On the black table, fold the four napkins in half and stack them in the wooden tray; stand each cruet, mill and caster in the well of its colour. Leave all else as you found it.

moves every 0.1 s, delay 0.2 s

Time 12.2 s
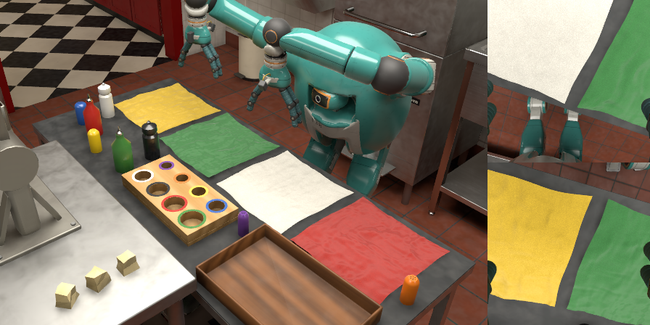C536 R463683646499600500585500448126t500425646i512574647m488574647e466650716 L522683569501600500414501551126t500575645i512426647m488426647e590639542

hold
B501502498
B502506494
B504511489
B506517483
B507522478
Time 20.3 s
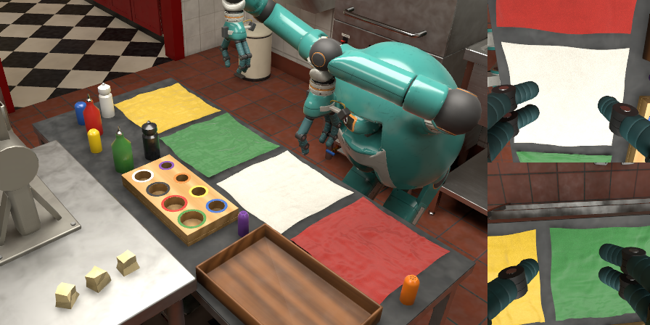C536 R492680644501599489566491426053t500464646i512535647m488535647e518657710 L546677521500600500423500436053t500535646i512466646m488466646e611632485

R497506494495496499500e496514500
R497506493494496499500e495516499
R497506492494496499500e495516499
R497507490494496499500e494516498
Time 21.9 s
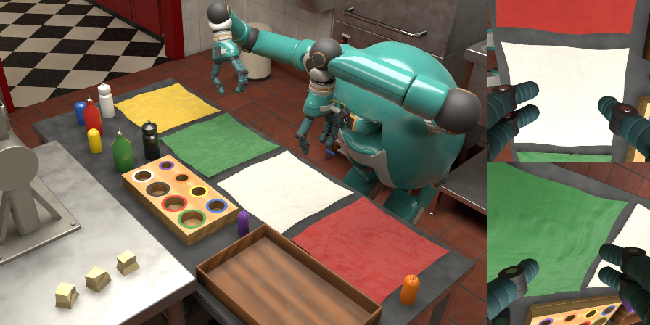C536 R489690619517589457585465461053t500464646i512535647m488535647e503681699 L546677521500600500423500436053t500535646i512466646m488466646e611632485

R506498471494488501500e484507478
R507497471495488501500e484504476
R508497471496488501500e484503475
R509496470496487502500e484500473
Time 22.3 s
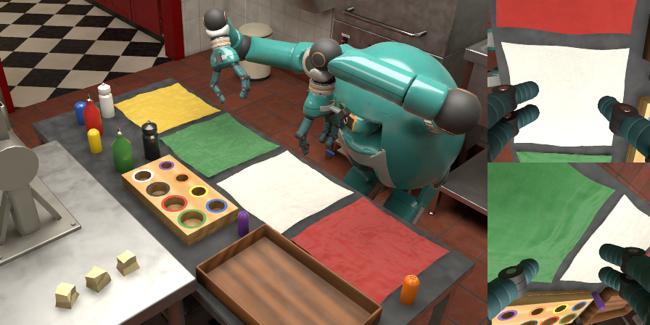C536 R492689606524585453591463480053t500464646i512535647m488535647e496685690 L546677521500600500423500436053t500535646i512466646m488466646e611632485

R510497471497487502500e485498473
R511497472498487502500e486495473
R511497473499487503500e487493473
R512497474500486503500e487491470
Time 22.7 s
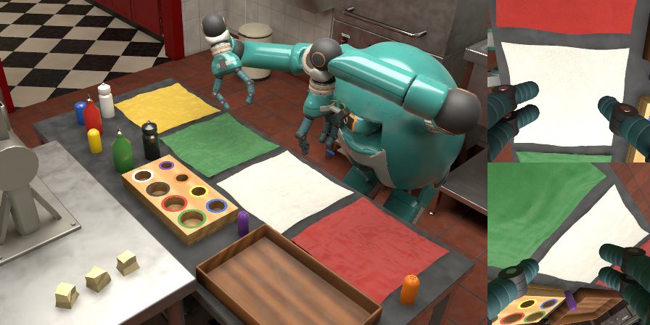C536 R496688594531583454594465499053t500464646i512535647m488535647e490685678 L546677521500600500423500436053t500535646i512466646m488466646e611632485

R512498476501486503500e489488472
R512497477501487504500e491485474
R512496479501488505500e492484473
R512497480502488505500e493483474
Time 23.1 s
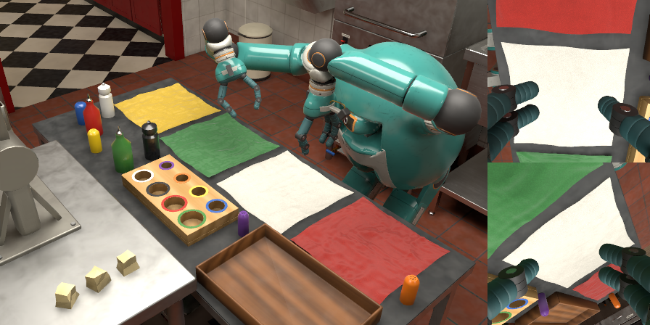C536 R501687583536585462593468519053t500464646i512535647m488535647e484680666 L546677521500600500423500436053t500535646i512466646m488466646e611632485

R512497481503488506500e495479476
R511496483503489506500e496479476
R510496485503490506500e498479478 Le502499500
R509496487503491507500e499479481
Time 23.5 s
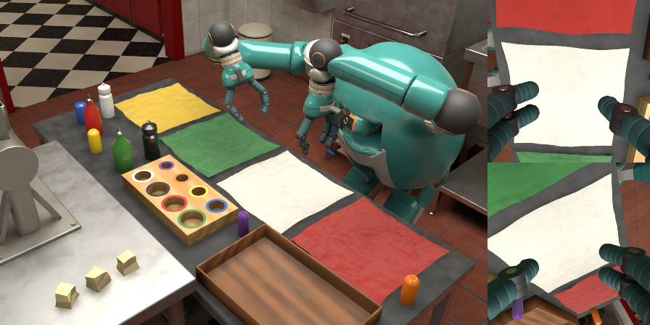C536 R507685574536589471590475535053t500464646i512535647m488535647e481672654 L546677521500600500423500436053t500535646i512466646m488466646e611632485

R509494488503491507500e501474482
R508497489504492507500e501477483
R506495490503492507500e503476484 Le501498500
R505497492504493507500e504477486
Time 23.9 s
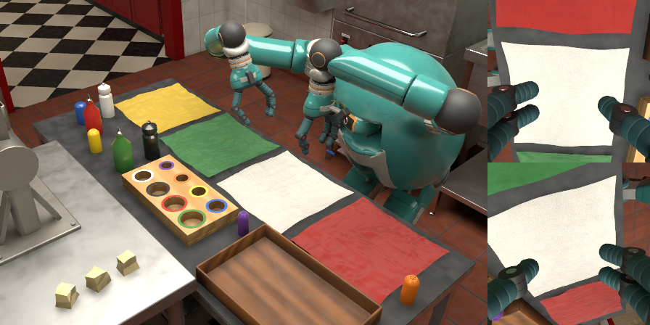C536 R511684568530593481586482547053t500464646i512535647m488535647e481663645 L546677521500600500423500436053t500535646i512466646m488466646e611632485

R504496493504494507500e505477486
R503495494503495507500e505480489
R502496495503495507500e506479491
R501495496503496507500e506480493
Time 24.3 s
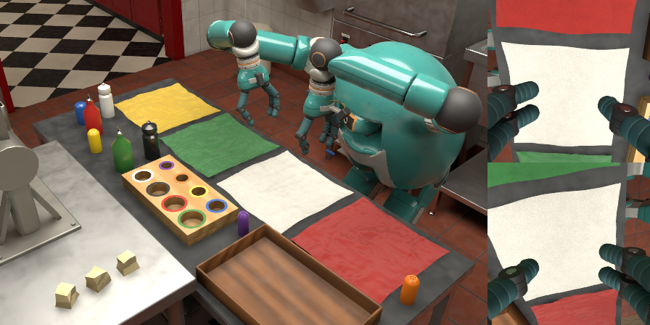C536 R513682565521597489583488555053t500464646i512535647m488535647e483653638 L546677521500600500423500436053t500535646i512466646m488466646e611631485

R500495497503497506500e506482493
R499496498503497506500e506484494
R499496498502497505500e506485495
R499496498502498505500e506486496
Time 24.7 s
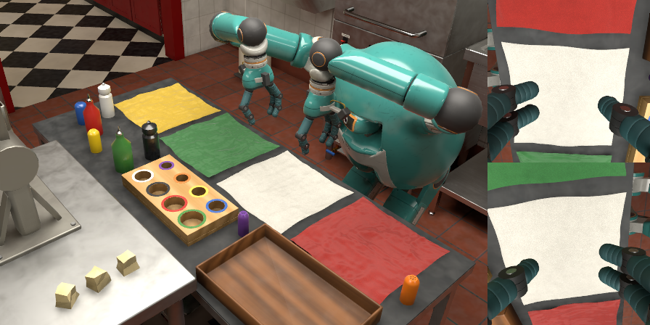C536 R513680563512599494580494560053t500464646i512535647m488535647e486644635 L546677521500600500423500436053t500535646i512466646m488466646e611631485

R499496499502498504500e506486497
R499497499502499504500e505489498
R499497499501499503500
R499497500501499503500e503494498
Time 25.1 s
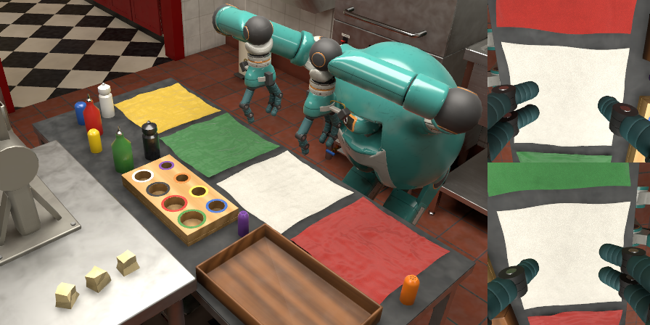C536 R513678562505600498578497563053t500464646i512535647m488535647e488638633 L546677521500600500423500436053t500535646i512466646m488466646e611631485

Re503493500
R500499500
R500500500500500501500
hold
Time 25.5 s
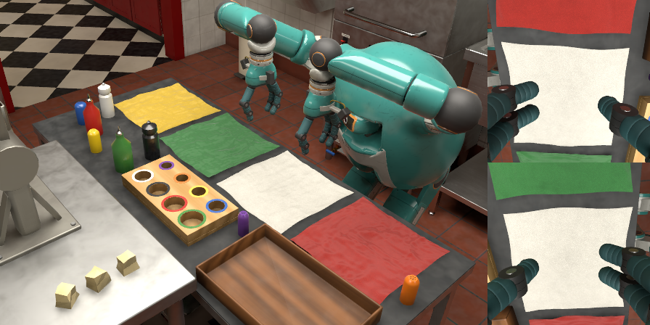C536 R512677562501600500577500563053t500464646i512535647m488535647e490635632 L546677521500600500423500436053t500535646i512466646m488466646e611631485

hold
R500507500 L500507500
R500515500 L500516500
R499525500 L500526500
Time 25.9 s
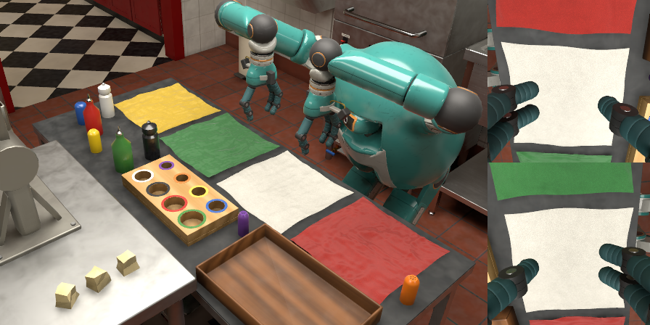C536 R512677562500600500577500563053t500464646i512535647m488535647e490635632 L546677521500600500423500436053t500535646i512466646m488466646e611631485

R499531499 L500532500
R499534500 L500536500
R500534500e496511500 L500536500
R500534500500499500500 L500536501
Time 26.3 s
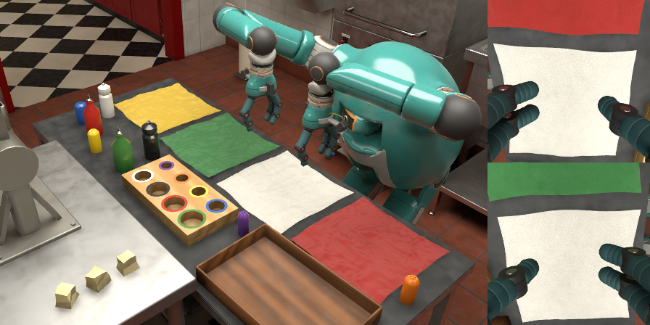C536 R512687562500600500577500563053t500464646i512535647m488535647e488639632 L547687521500600500423500436053t500535646i512466646m488466646e611636483

R500534500 L500535501
R499534500500500499500 L500535500
R499534500 L500535500e496512497
R500528500 L500529501
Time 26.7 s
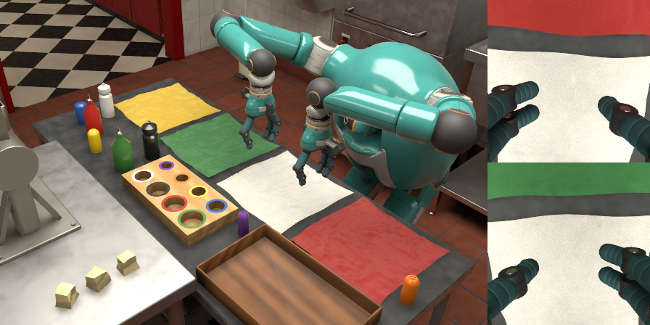C536 R512702562500600500577500564053t500464646i512535647m488535647e486644632 L547702521500600500423500436053t500535646i512466646m488466646e609642480

R500519500 L500520500
R500510500 L500511500
hold
hold
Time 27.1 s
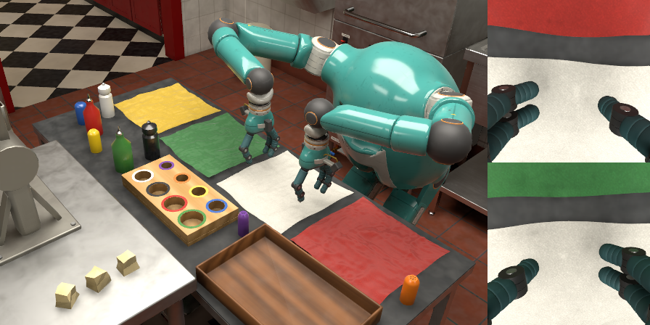C536 R512714562500600500577500564053t500464646i512535647m488535647e484650631 L547715521500600500423500436053t500535646i512466646m488466646e608647479

hold
R500502500 L500502500
R500504500 L500504500
R500507500 L500507500
R500509499 L500509500
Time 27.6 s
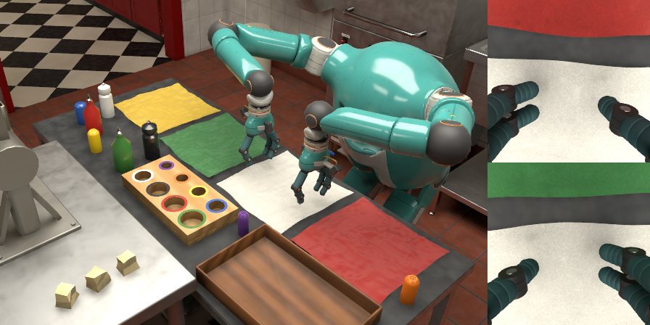C536 R512715562500600500577500564053t500464646i512535647m488535647e484650631 L547716521500600500423500436053t500535646i512466646m488466646e608648479

R500510500 L500510500
R500509500 L500509500
R500509500 L500509500
R500509500 L500509500
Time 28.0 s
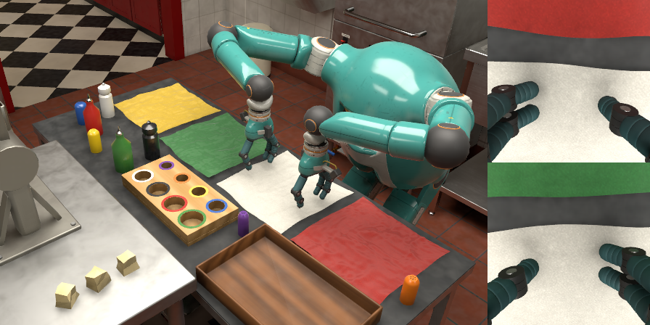C536 R512718562500600500577500564053t500464646i512535647m488535647e484652631 L547720521500600500423500436053t500535646i512466646m488466646e607649479

R500508500 L500508500
R500506500 L500506500
hold
hold
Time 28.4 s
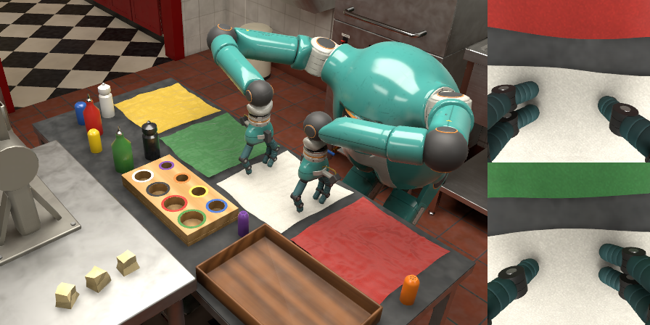C536 R512722562500600500577500564053t500464646i512535647m488535647e483654630 L547723521500600500423500436053t500535646i512466646m488466646e607651478

hold
R500501500 L500501500i500500501
R500502500 L500502500
hold
hold
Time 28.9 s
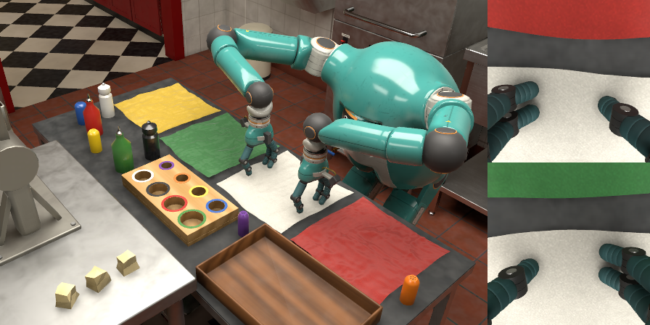C536 R512723562500600500577500564053t500464646i512535647m488535647e483654630 L547724521500600500423500436052t500535646i512466646m488466646e606652478

Lt500499499
Rt500505499i500496499m500496499 Lt500495499i500503500m500503500
R500501500t500502500i500498500m500498500 Lt500498500i500502500m500502500
Rt500507499i500495499m500495499 Lt500495500i500504500m500504500
Rt500511498i500491499m500492499 Lt500501500i500501500m500501500
Rt500517495i500486497m500486497 Lt500499500i500501500m500501500
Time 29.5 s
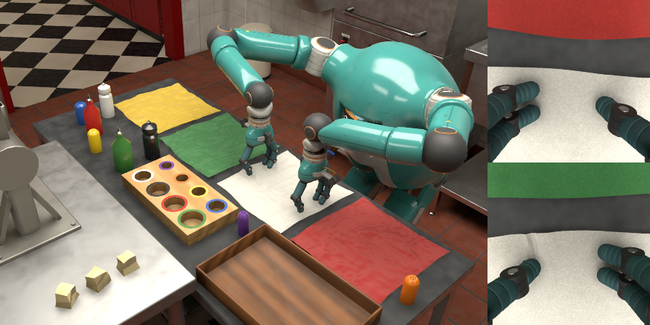C536 R512723562500600500577500564049t500467645i512533646m488533646e483654630 L547724521500600500423500437049t500532645i512466646m488467646e606652478

Rt500517495i500485497m500486497 Lt500494499i500506500m500505500
Rt500510498i500490499m500490499 Lt500497500i500505500m500505500
Rt500489504i500506502m500507502
Rt500486505i500510503 Li500501500m500500501
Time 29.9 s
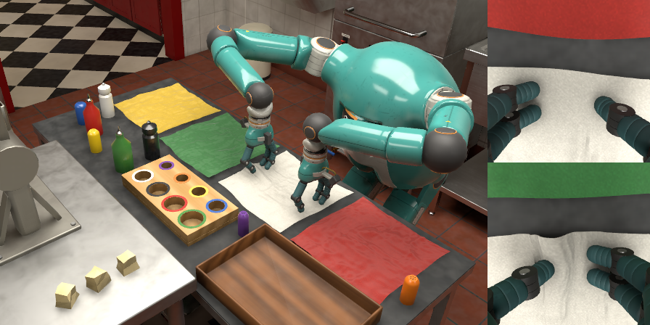C536 R512723562500600500577500564022t500482641i512521644m488521644e483655630 L547724522500600500423500437046t500531645i512467646m488468646e606652478

Rm500509502 Lt500496500i500504500m500502500
Lt500501500i500503500m500501500
Ri500503501 Lt500497500m500503500
Rt500497500 L500500500500500500500t500493498i500507499m500507499
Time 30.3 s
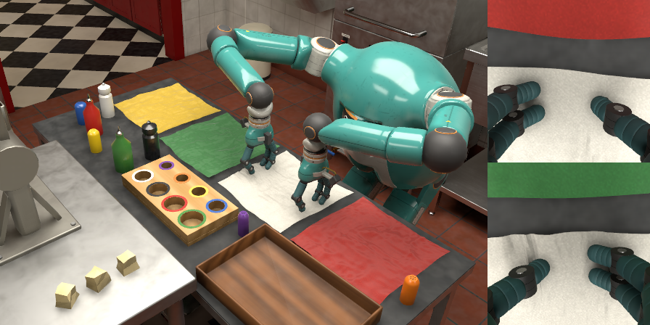C536 R512723562500600500577500564035t500473645i512525646m488526646e483654630 L547724522500600500423500437042t500528645i512467646m488471647e606652478

Ri500503500 Lt500487497i500511498m500511498
Lt500488497i500511498m500511498
Ri500503500 Lt500491498i500509499m500509498
Ri500502501 Lt500493498i500507499m500507498
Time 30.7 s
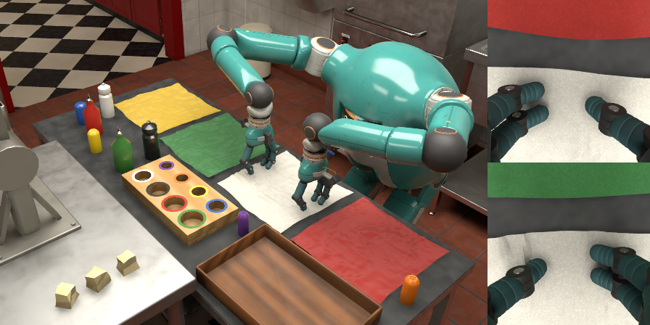C536 R512723562500600500577500564038t500471645i512527646m488527646e483654630 L547724522501600500423501437030t500521644i512473646m488476646e606652478

Lt500513503i500495502m500491502
Rt500499501 Lt500516504i500492502m500488503
hold
Lm500494501
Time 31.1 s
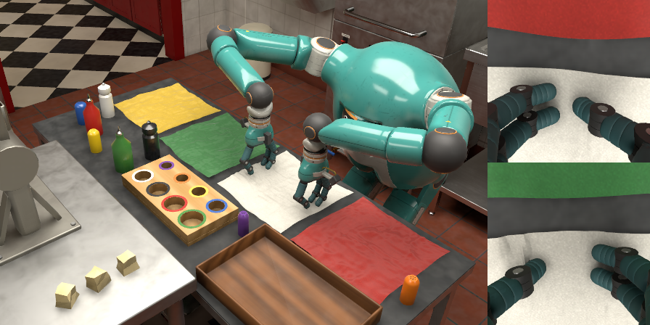C536 R512723562500600500577500564040t500471645i512528646m488527646e483654630 L547724522500600500423500437014t500513642i512481645m488484644e606652478

Lm500497500
Rt500501500i500499500m500498500 Lt500499500i500500501m500499500
Rt500505499i500496500m500497500 L499499499t500499500i500501500
Rt500512497i500491498m500492498 L499497499t500501500i500498500m500499500
Rt500521493i500483496m500485496 L499497499500500501500
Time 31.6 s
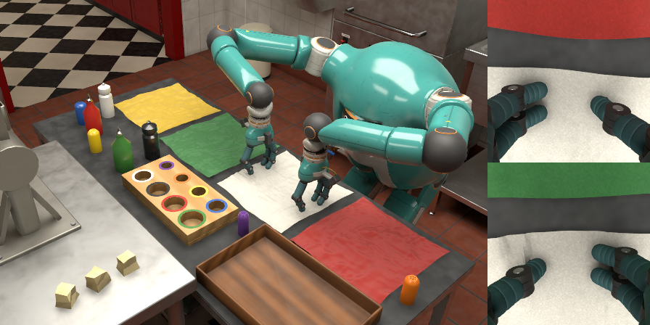C536 R512723562500600500577500564039t500471646i512528647m488527646e483654630 L547724522500600500423500437038t500528646i512473647m488473647e606652478

Rt500524490i500479493m500481494 Li500498500
Rt500494502i500502501m500503501 L500499500
Ri500509503m500509503
Rm500512504
